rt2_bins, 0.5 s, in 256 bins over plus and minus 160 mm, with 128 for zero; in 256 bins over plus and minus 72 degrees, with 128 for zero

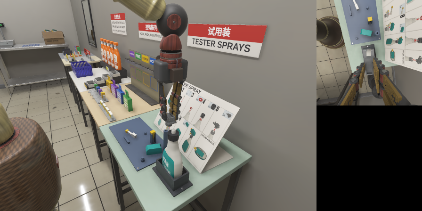R 584 -291 266, 0 0 -100, 99 -12 0, 22. Camera 297 -689 548, 47 76 -46, 85 -53 0

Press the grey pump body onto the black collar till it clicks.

0 125 105 135 129 128 127 232
